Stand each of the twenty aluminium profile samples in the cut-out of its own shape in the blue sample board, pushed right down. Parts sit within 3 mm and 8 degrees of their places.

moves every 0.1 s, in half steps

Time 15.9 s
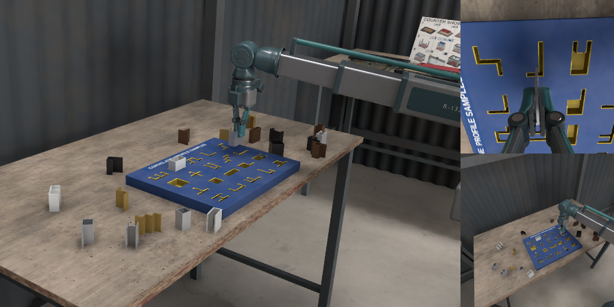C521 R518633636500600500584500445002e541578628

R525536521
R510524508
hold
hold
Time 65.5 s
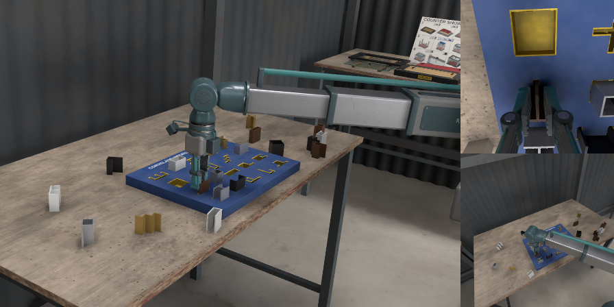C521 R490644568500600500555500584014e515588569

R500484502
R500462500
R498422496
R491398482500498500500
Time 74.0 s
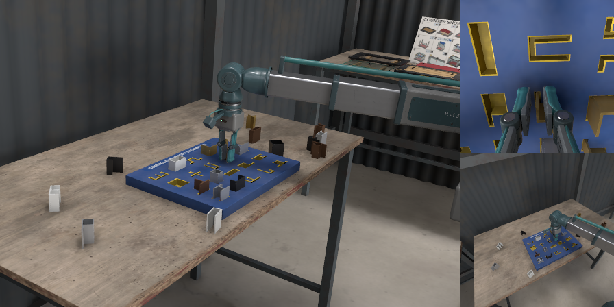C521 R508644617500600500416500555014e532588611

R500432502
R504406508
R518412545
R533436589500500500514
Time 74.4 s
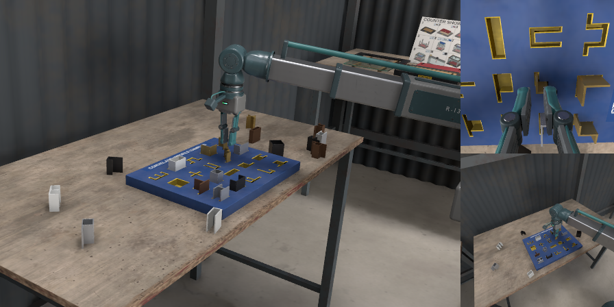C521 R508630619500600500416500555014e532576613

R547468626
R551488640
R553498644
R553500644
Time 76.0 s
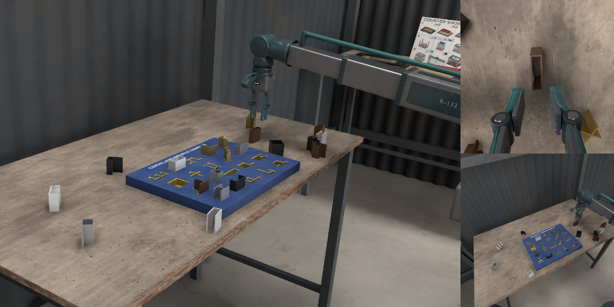C521 R533634688500600500417500556028e554579673

R496510492
R491522486
R489544484
R492560488502502500500
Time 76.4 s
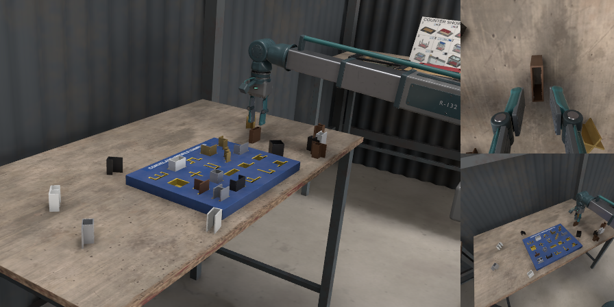C521 R532638685500600500417500556028e553582672

R494558494
R498546498
R500524500
R500512500
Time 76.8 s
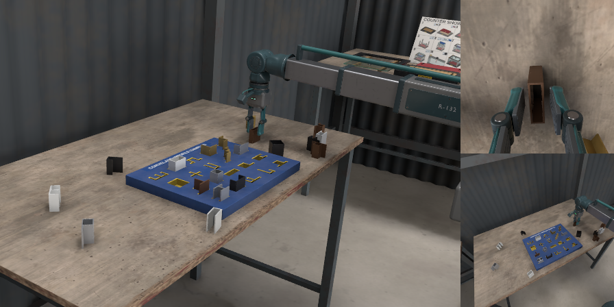C521 R531646685500600501417500556028e552589671

hold
hold
R500500500500500500472
hold
hold
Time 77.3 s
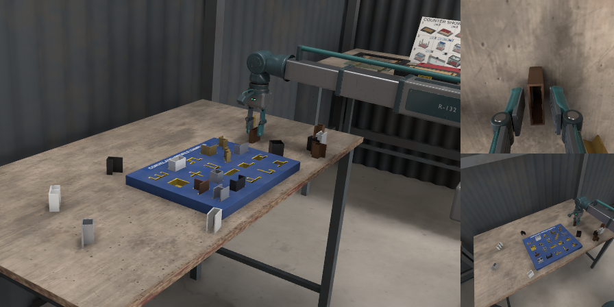C521 R531646685500600501417500556027e552590671

hold
hold
hold
hold
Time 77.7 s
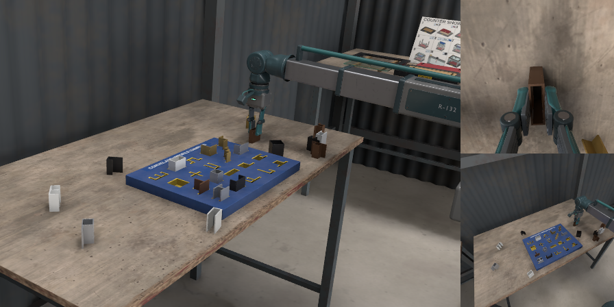C521 R531646685500600501417500556014e552590671

hold
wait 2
R500484498
R500466492
R493436468
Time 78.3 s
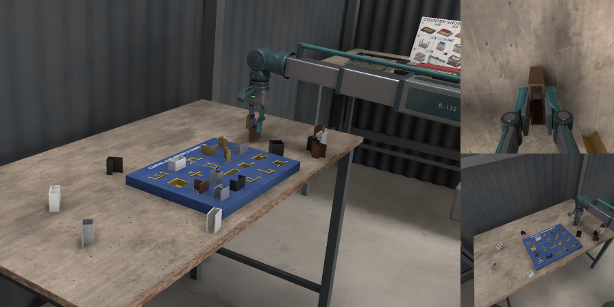C521 R531643684500600501417500556014e552588670

R486418438
R476422401
R469440371
R465466351
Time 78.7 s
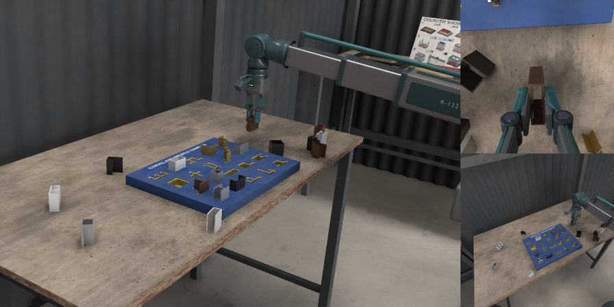C521 R527630666500600501417499556014e550577657

R462482343
R462492341498498498500
R462498341
R460500343
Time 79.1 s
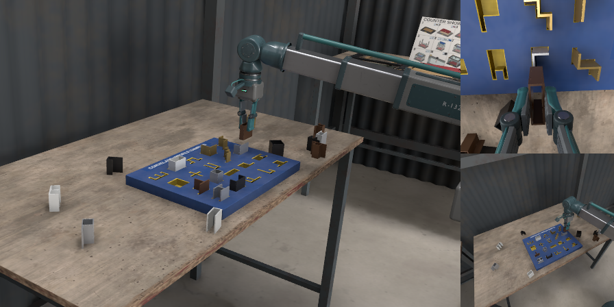C521 R521628638501600501417500556014e544575632

R462502343
R462506343
R464514347
R467528369
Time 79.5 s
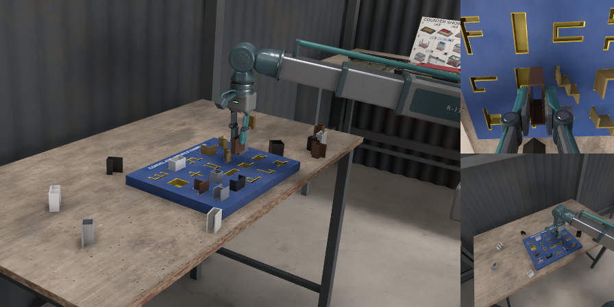C521 R514630611501600501417500556014e539576608

R474538395
R484542435
R493536464
R497524486
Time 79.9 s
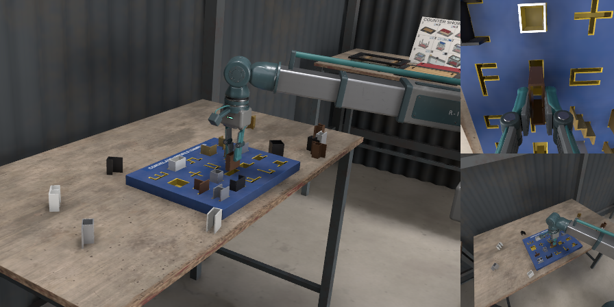C521 R512637599501600501417500556014e536581596

hold
hold
hold
R500504502500498502500
R500508502
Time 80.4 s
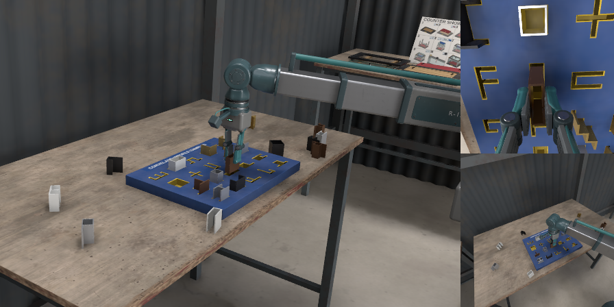C521 R511638599500600500417500555014e536583596

R500518502
R498526500
R498530500
R500526500
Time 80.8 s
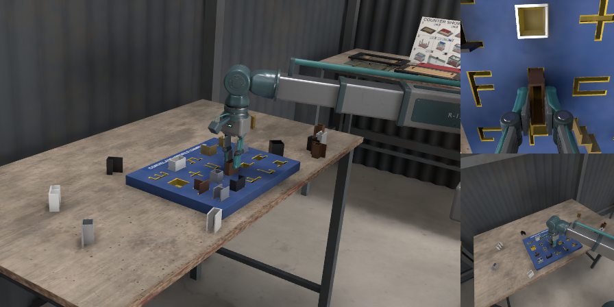C521 R511642599500600500416500555014e536586596

R500516500
hold
hold
R500502500502500500510
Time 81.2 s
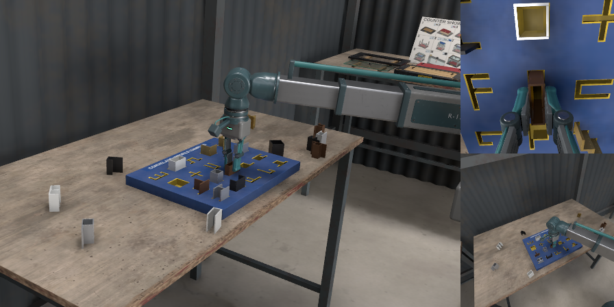C521 R511644599500600501416500555014e536588596

hold
hold
hold
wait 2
R500486500
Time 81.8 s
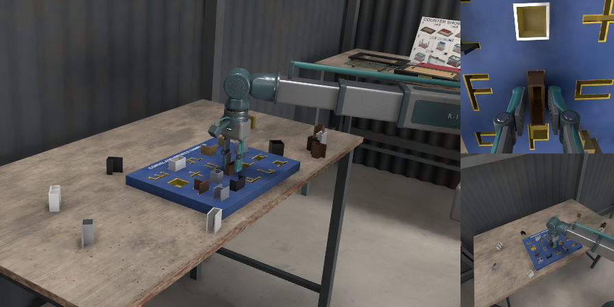C521 R511644599500600501416499555024e536588596

R500468504
R506440512500502498500
R517422527500508498500
R542436560500520500500
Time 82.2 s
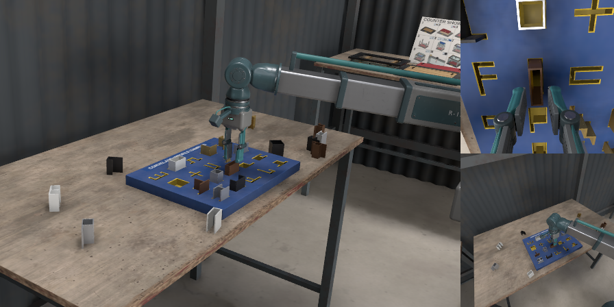C521 R512635601501600501417500556024e537581597

R566464596498534500514
R582490617498548500500
R585498625500556500527
R585500625500560500500
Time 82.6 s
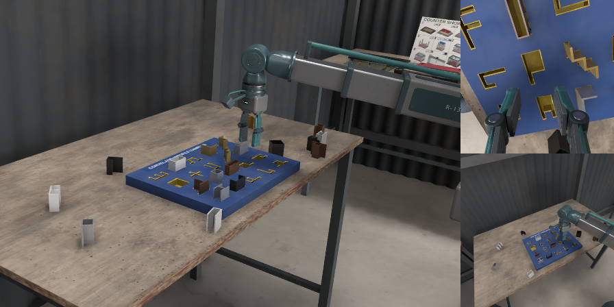C521 R525631620500600500434500575043e549577613

R585500625500562500500
R585502623500560500500
R582502619500554500500
R574504605502544500500
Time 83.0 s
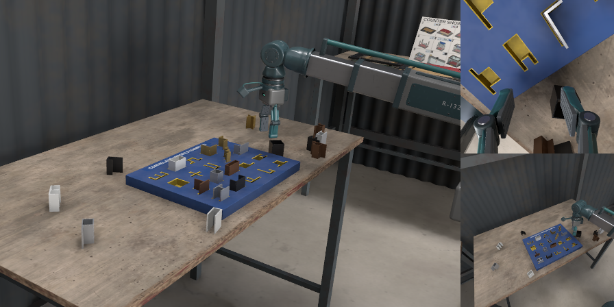C521 R540631642500600499465500594051e562577632

R561508590502532500500
R540514561502520500500
R523518535
R511514516500504500500
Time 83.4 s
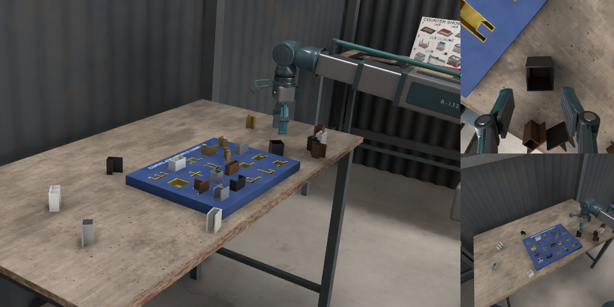C521 R548633654500600500480500598051e570579642

hold
hold
hold
R494510498
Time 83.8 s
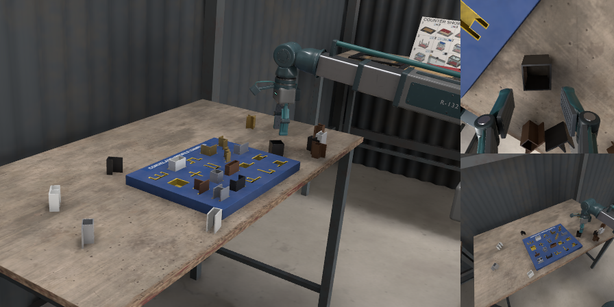C521 R548634655500600500481500598051e571580643

R490524498502500500500
R488546498
R492562498
R496558500500500498500
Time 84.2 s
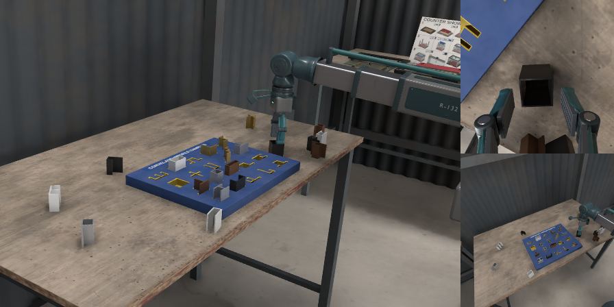C521 R547640655500600501481499598051e569585643

R498542500
R500522500
R500510500
R500504500
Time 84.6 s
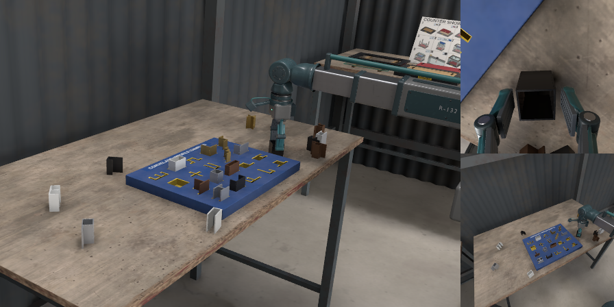C521 R547646655501600501481500598051e568590643

R500502500
R500500500500500500460
R500500500500500500460
R500500500500500500460
R500500500500500500460
